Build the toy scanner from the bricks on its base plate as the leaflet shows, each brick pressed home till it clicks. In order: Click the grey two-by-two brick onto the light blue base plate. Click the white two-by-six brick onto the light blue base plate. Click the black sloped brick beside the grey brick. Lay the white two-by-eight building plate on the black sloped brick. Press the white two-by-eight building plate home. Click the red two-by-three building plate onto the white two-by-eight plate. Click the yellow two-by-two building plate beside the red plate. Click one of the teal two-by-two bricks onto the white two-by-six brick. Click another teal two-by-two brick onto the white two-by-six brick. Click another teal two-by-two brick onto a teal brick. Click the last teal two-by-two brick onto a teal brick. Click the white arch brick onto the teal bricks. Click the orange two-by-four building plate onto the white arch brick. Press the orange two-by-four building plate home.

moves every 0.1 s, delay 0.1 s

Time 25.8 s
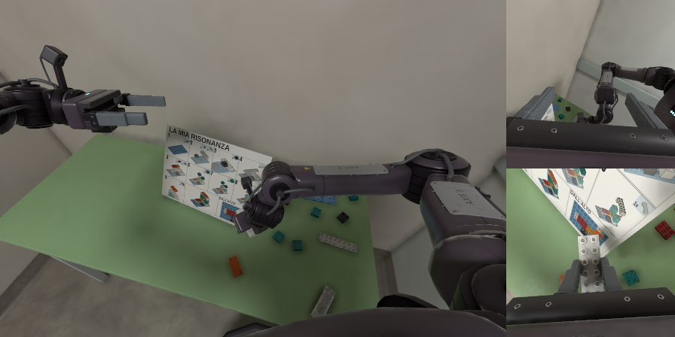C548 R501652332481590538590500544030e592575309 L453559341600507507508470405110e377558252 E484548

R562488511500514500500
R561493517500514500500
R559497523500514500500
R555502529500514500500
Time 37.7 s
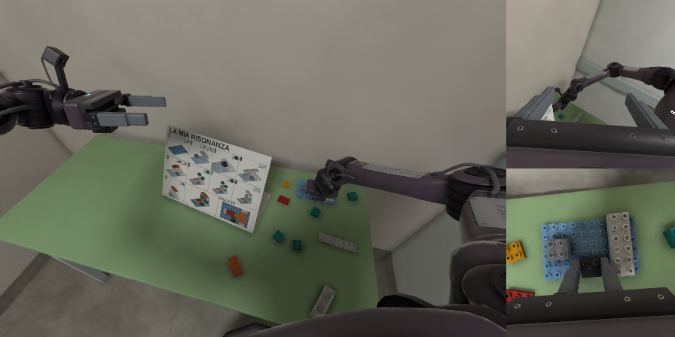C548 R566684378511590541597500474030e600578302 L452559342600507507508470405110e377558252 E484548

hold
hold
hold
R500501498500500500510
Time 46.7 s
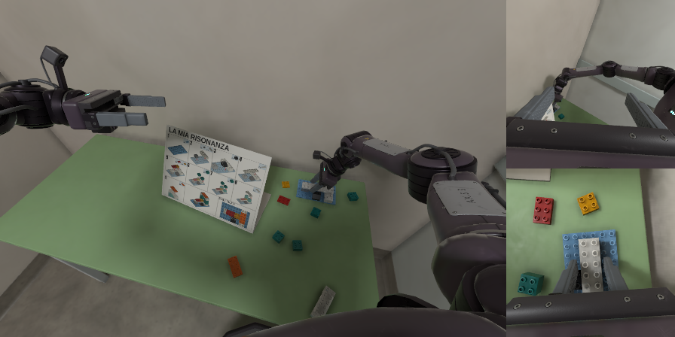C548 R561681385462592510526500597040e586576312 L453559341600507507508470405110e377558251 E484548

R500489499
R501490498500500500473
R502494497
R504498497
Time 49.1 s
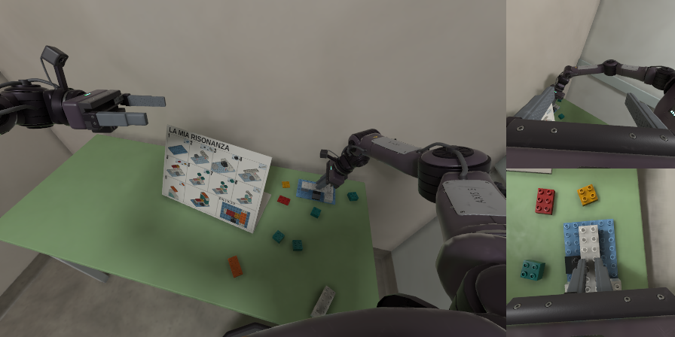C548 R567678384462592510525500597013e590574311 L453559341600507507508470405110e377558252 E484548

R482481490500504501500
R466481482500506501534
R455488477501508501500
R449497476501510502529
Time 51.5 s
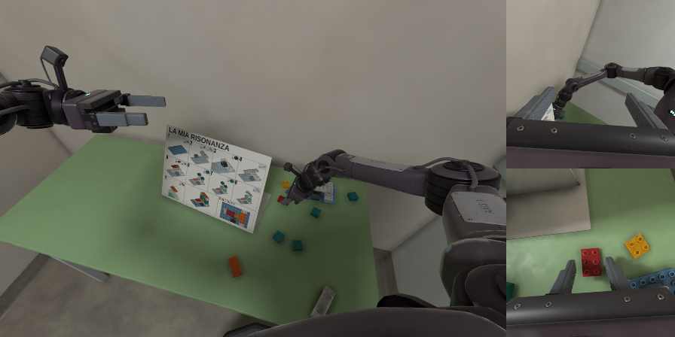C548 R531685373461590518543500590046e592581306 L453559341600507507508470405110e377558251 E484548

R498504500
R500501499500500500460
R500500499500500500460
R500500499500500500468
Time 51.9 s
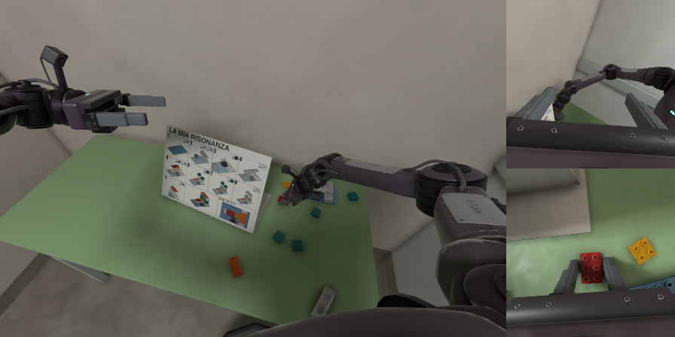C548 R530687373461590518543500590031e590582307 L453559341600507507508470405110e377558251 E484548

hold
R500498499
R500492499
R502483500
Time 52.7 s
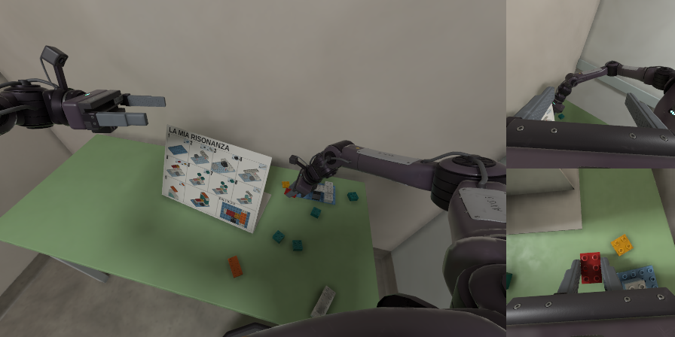C548 R541675378460590516537500593031e595575307 L453559341600507507508470405110e377558252 E484548

R548489520500490500500
R543494518500492500500
R527503511500495500500
R510511503
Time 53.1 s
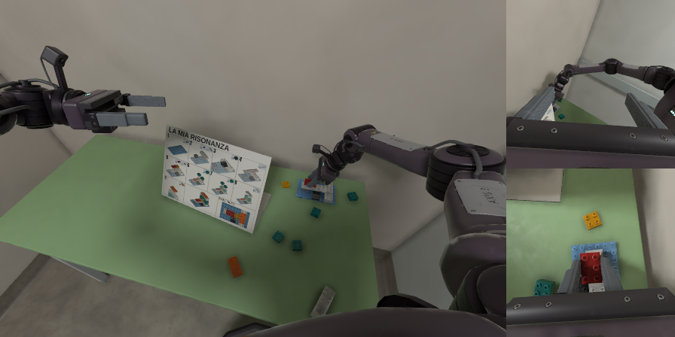C548 R559674386458590510526501597031e590573310 L453559341600507507508470405110e377558251 E484548

R501509499
hold
R500499498500500499500
hold
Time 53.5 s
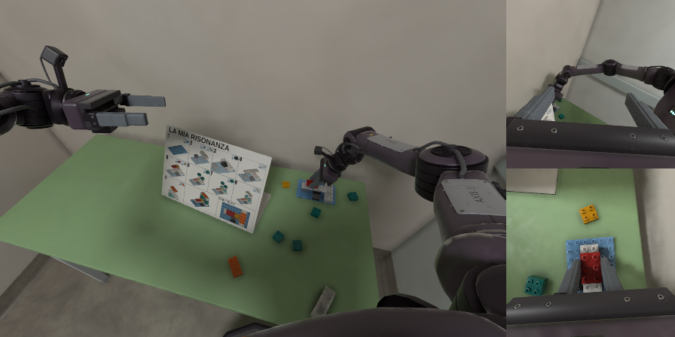C548 R559676386459590510525500597031e588574311 L453559341600507507508470405110e377558251 E484548

hold
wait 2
R499498498
R499498497
hold
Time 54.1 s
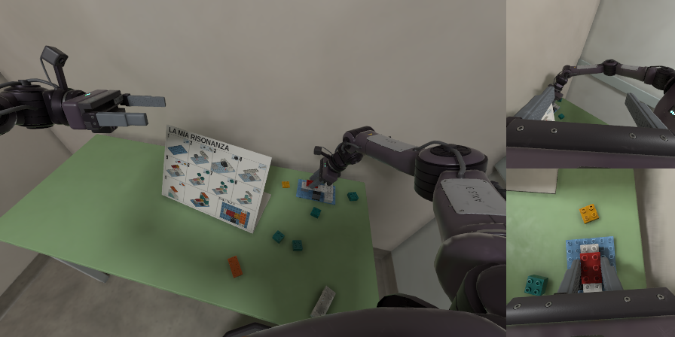C548 R559676386459591510525500597031e588574311 L453559341600507507508470405110e377558251 E484548

R499499498
hold
hold
R500501498
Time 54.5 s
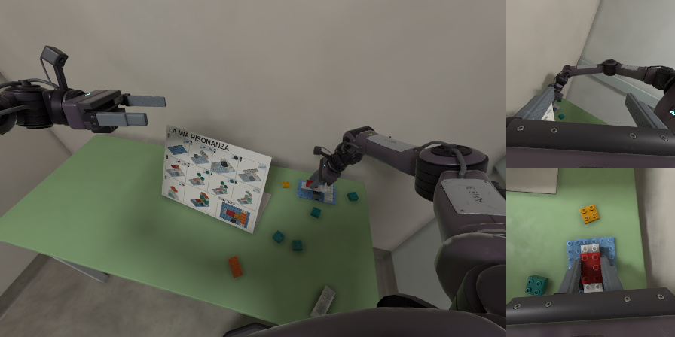C548 R559676386459591510525500597031e588574311 L453559341600507507508470405110e377558251 E484548

R500504498
R500504498
R500502498
hold
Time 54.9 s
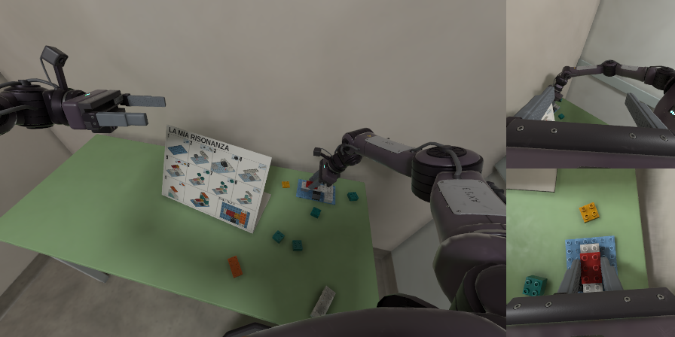C548 R559678386459591510525501597031e587575312 L453559341600507507508470405110e377558251 E484548

R500501498
R499504498
R499508498
R498510498
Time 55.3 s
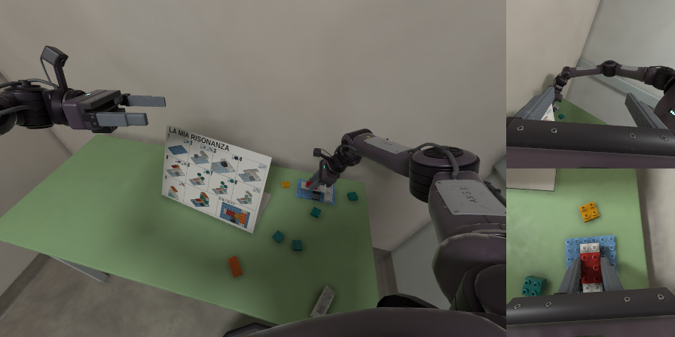C548 R559679387459590510525500597031e586576313 L453559341600507507508471405110e377559252 E484548

R498512498500500499500
hold
hold
R499505498
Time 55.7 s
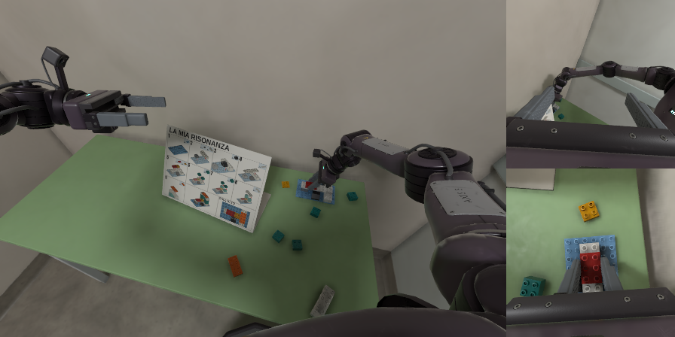C548 R559679387459591511525500597031e585577314 L453559342600507507508471405110e377559253 E484548

R500501498
R500500498
R500500497500500500500
hold
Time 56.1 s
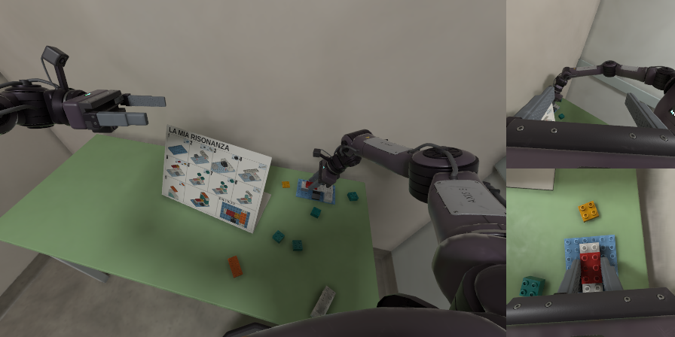C548 R559679386459591511525500597031e586576312 L453559341600507507508470405110e377558251 E484548

hold
R499500497500500500510
R500500498500500500509
R500500498
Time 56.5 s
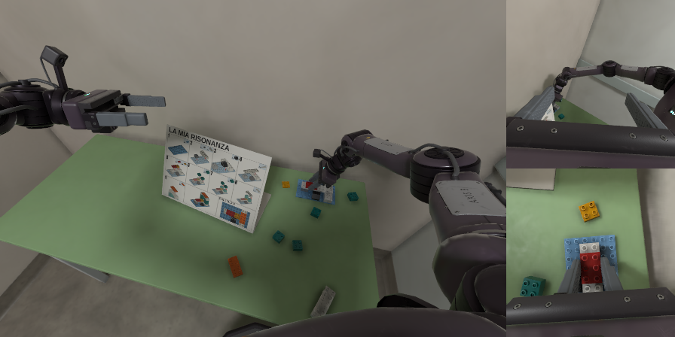C548 R559679386459591511525500597031e587576312 L453559341600507507508470405110e377558251 E484548

hold
hold
hold
R499496498
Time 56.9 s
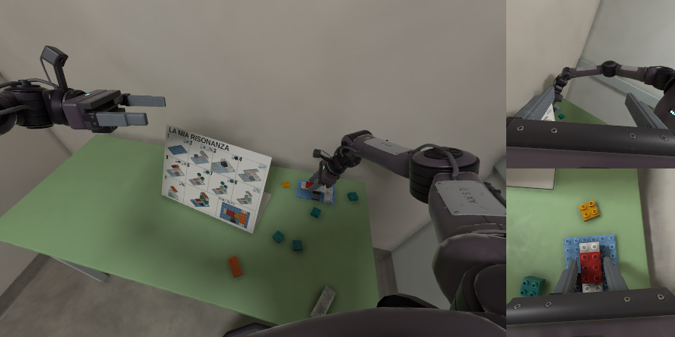C548 R559679386459591511525500597040e586576311 L453559341600507507508470405110e377558251 E484548

R500489498
R499480498500501500505
R494470499500508501500
R488464499500516501513
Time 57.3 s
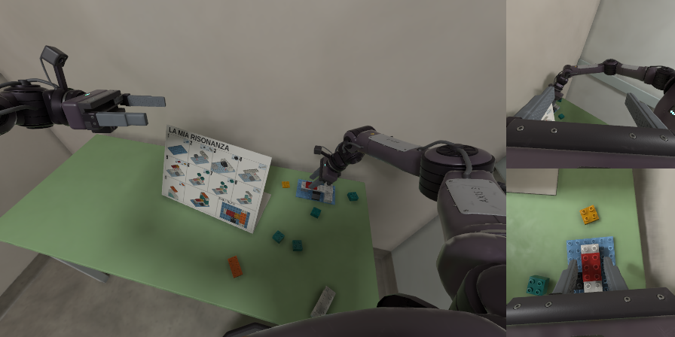C548 R558672386459591513530500595040e593572309 L453559341600507507508470405110e377558251 E484548

R483471499501523501500
R480484499501528501519
R480494500501530501500
R480497501501530501503
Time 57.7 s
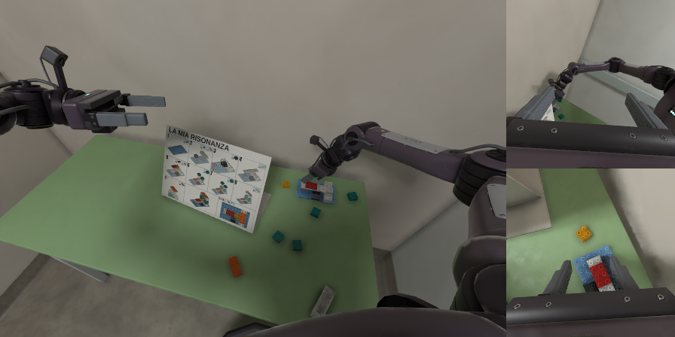C548 R550663386467590529565499576059e602571303 L453559341600507507508470405110e377558252 E484548

R480500500501530501500
R481502499501530501500
R481505499501530501500
R482509500501530501500
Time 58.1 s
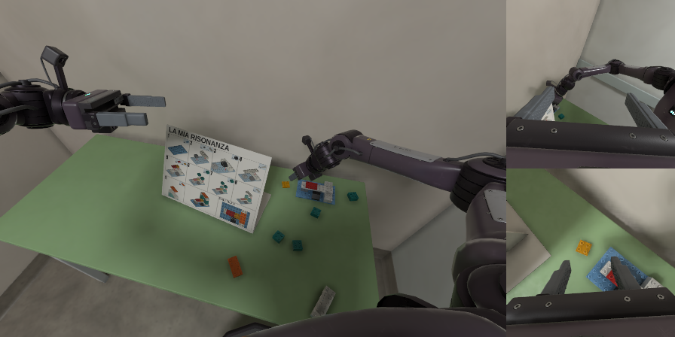C548 R542664387482589542592500539062e600575303 L453559341600507507508470405110e377558252 E484548

R483519502501528500500
R486527505502525500500e468520514
R491527506501515500500
R497521505501506500500
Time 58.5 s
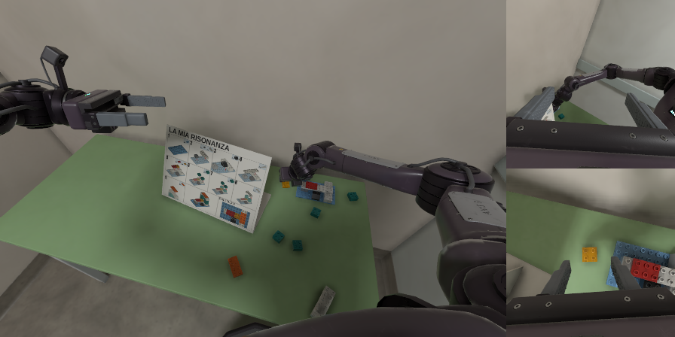C548 R536675389498588547600500505062e589582308 L453559341600507507508470405110e377558251 E484548

R501511502
R501503499
hold
hold
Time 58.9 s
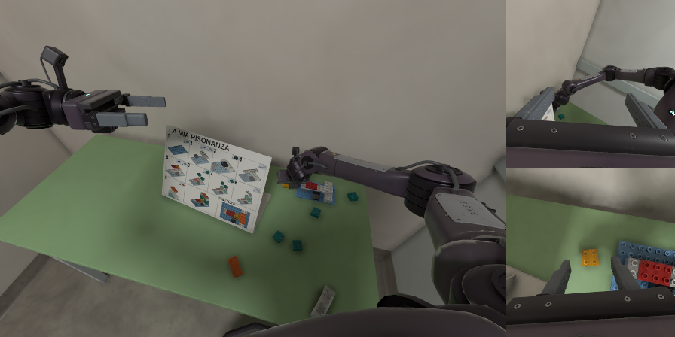C548 R536678390498588547600500504062e587584308 L453559341600507507508470405110e377558251 E484548

hold
hold
R501499500
hold
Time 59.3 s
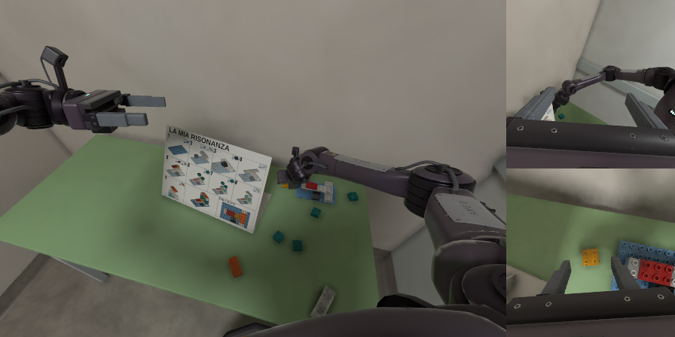C548 R536678390498588547600500504062e587584308 L453559341600507507508470405110e377558251 E484548

hold
hold
R499503501500500500495
R499508504500500500485
R499514507
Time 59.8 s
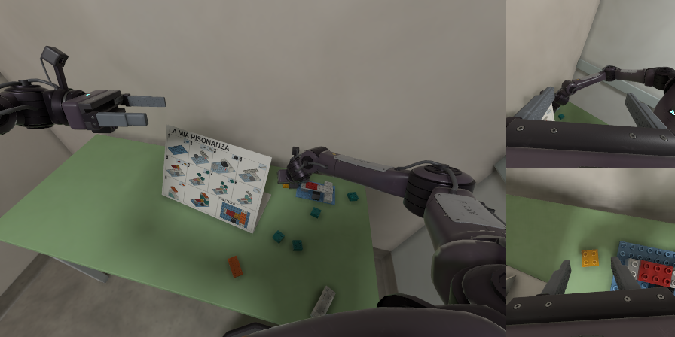C548 R536679391498588547600500504062e585585308 L453559341600507507508470405110e377558251 E484548

R499516509500500500484
R499514507
R500509504500500500500
R501504501
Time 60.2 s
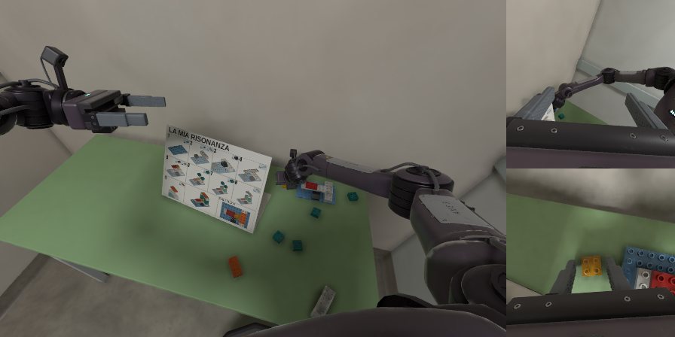C548 R535686394498588547600500504046e580588310 L453559341600507507508470405110e377558251 E484548

R501501500500500500460
R500499499500500500460
R500499499500500500469
hold
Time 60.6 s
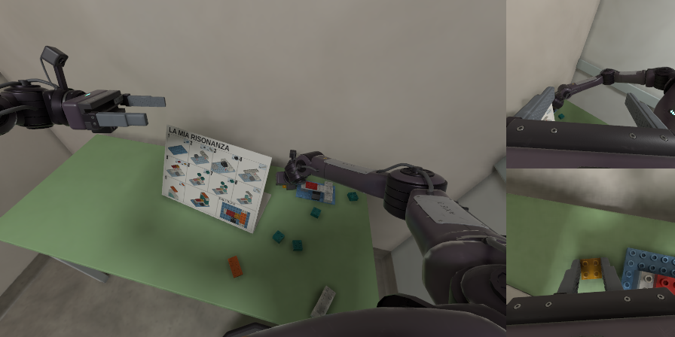C548 R536687395498588547600500504031e579588310 L453559341600507507508470405110e377558251 E484548

R500497499
R500489499
R501479499500499500500
R507467497500493500500
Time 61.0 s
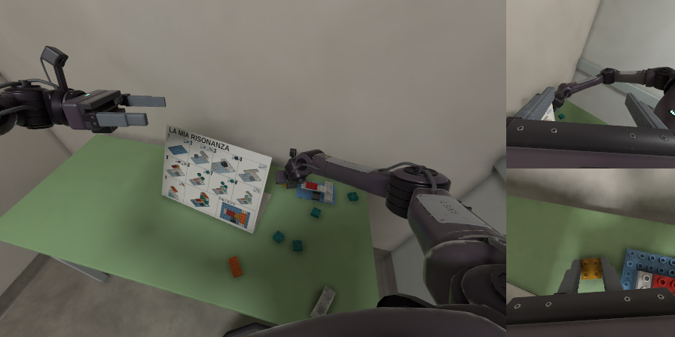C548 R536682395498588547600500504031e581586310 L453559341600507507508470405110e377558251 E484548

R513460495500485500500
R520467493500477500500
R524479491500471500500
R526486491500469501500
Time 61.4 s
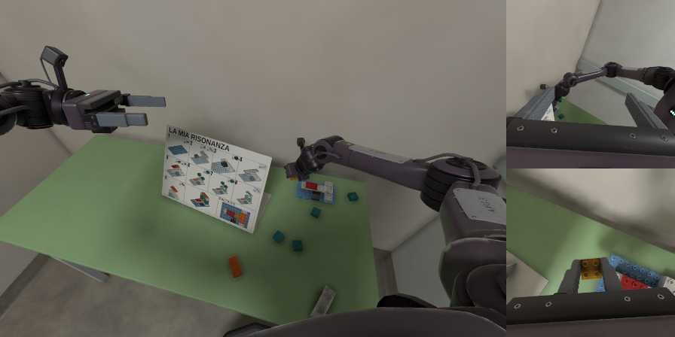C548 R543669392484588544593499536031e596576306 L453559341600507507508470405110e377558251 E484548

R527489491499469501500
R527491490500470500500
R527493489500470500500
R528495489500470500500
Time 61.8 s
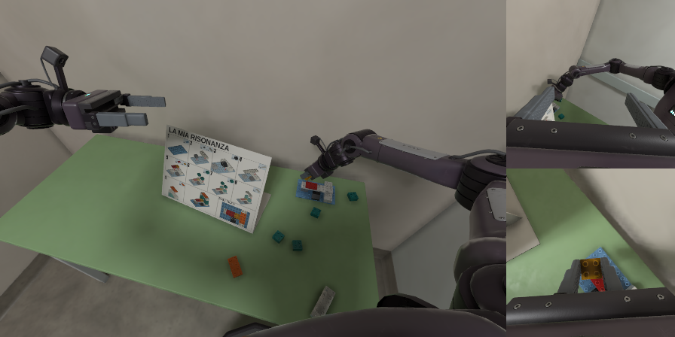C548 R555665388465588532567500574031e602571302 L453559341600507507508470405110e377558251 E484548

R529499488500470500500
R526508489500472500500
R522516491500475500500
R514520494500484500500
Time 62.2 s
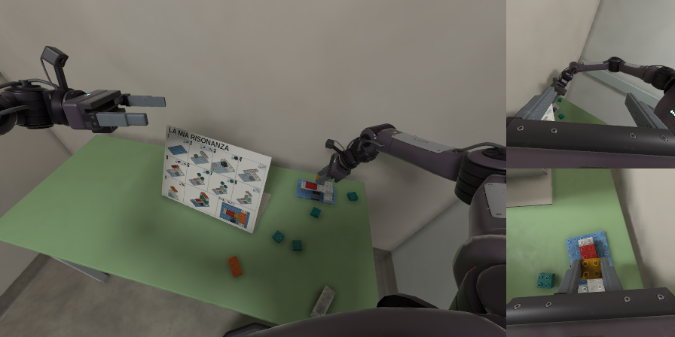C548 R566668385456588516535500594031e600569304 L453559341600507507508470405110e376558252 E484548

R505518497500494499500
R500511497
R500503497
hold
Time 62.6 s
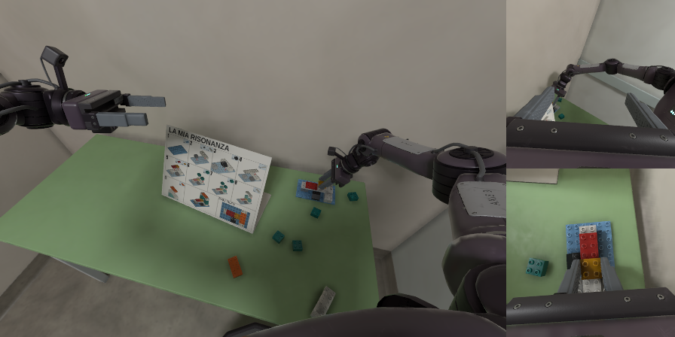C548 R568674383455588512525500597031e594573308 L453559341600507507508470405110e377558251 E484548

hold
hold
hold
hold
R499498498
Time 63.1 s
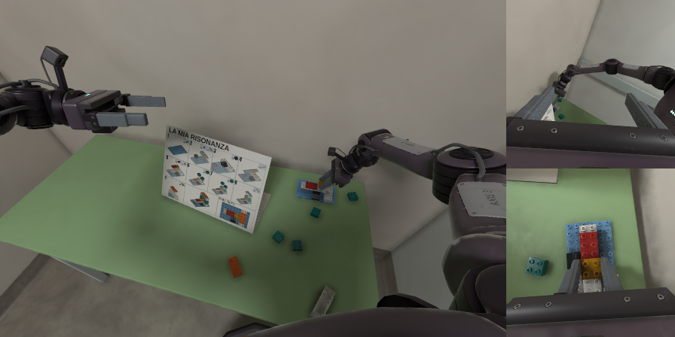C548 R568675383455588512525500597031e594573308 L453559341600507507508470405110e377558251 E484548

hold
R499499498
hold
R499499498
R499500498
R500503498
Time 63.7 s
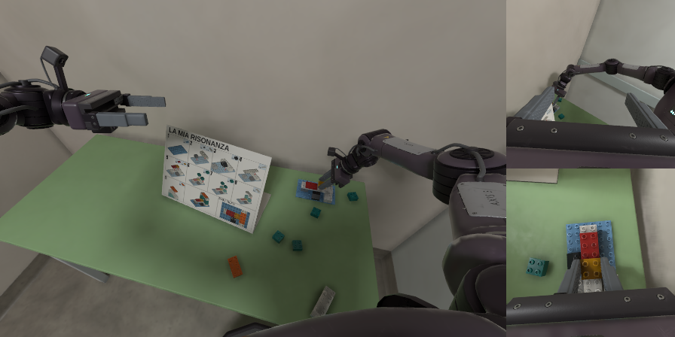C548 R568675383455588512525500597031e594573308 L453559341600507507508470405110e377558251 E484548

R500506497
R500506498
R499504499
R499502498
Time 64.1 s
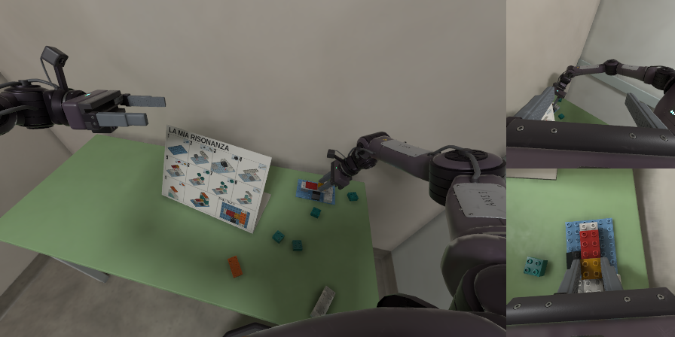C548 R568677383455588512525500597031e592575309 L453559341600507507508470405110e377558251 E484548

R499501498
R499500498
R499502498
R499504498
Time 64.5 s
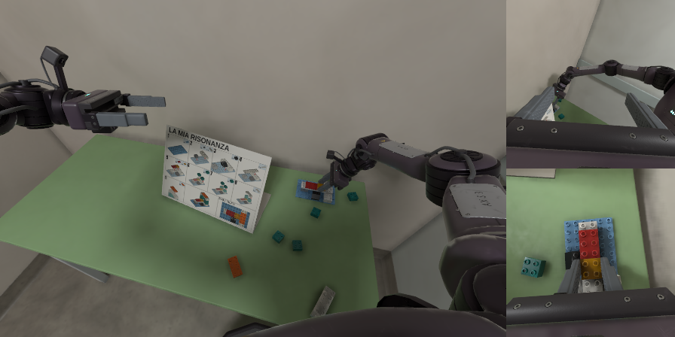C548 R568678383455588512525500597031e592575309 L453559341600507507508470405110e377558251 E484548

R498506498
R498508498
R498507498
R498507498
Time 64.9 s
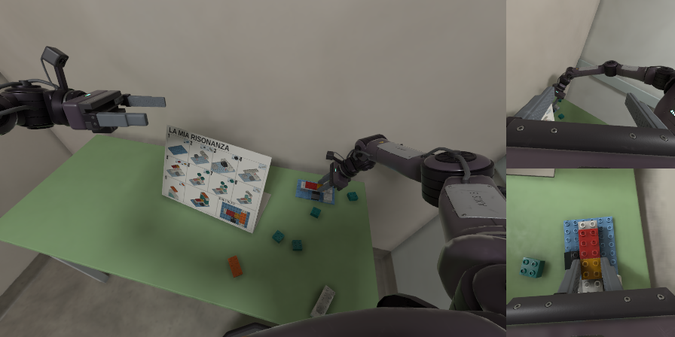C548 R568679384455588512526500597031e591576310 L453559341600507507508470405110e377559252 E484548

R498505498
R499502498
R499500498
hold
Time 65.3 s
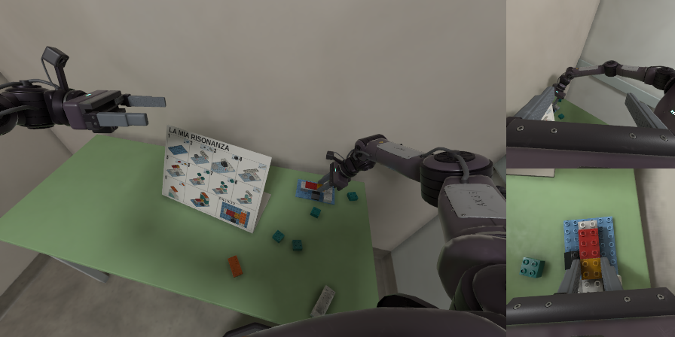C548 R568679384455588512526500597031e591576309 L452559342600507507508470405110e377559252 E484548

hold
hold
hold
R499500498500500500510
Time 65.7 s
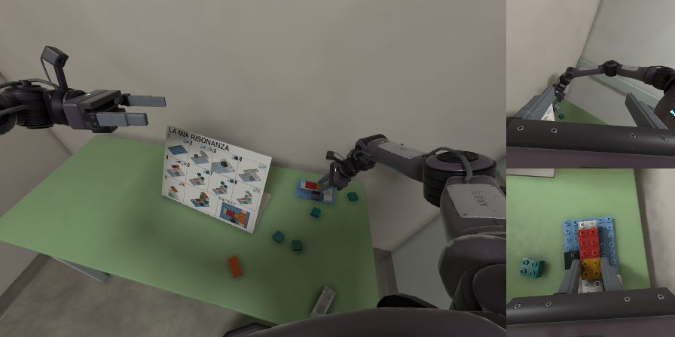C548 R568679384455588512525500597031e591576309 L453559341600507507508470405110e377558252 E484548

R499500498500500500509
hold
hold
R500499498
hold
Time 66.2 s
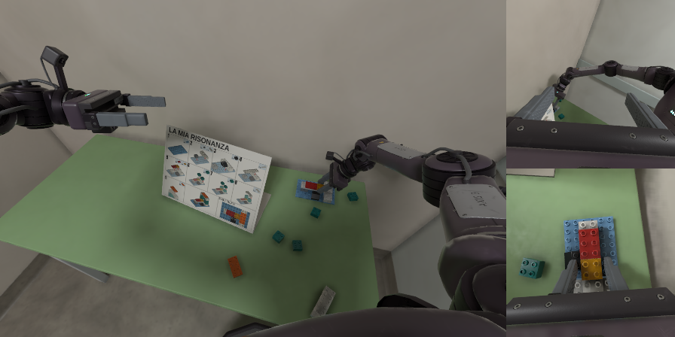C548 R568679383455588512525500597040e591576309 L453559341600507507508470405110e377558251 E484548

R500494498
R500487498
R494481492500502500503
R485477479499504499500
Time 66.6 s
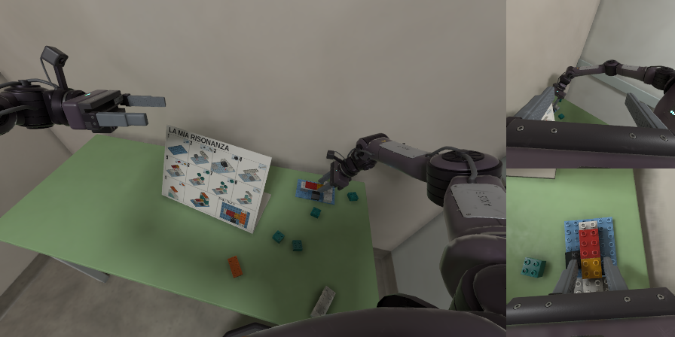C548 R568676383455588512526500597040e596573306 L453559341600507507508470405110e377558251 E484548

R477479468499507499507
R470488459499510499500
R465497454499511498504
R463499454499511498500
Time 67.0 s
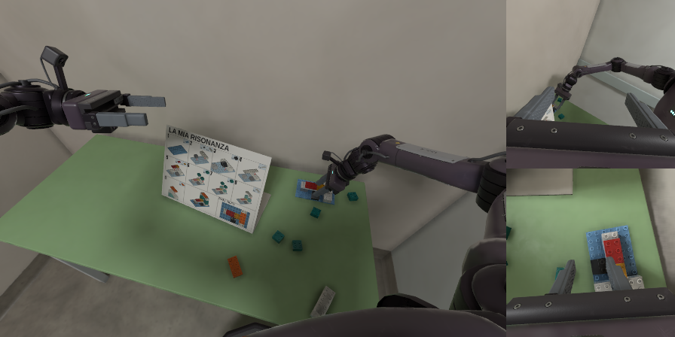C548 R559670371458589516536501593047e608568297 L453559341600507507508470405110e376558251 E484548

R464499454499511499504
R464499453499511499500
R465499453499511499504
R466499453499511499500
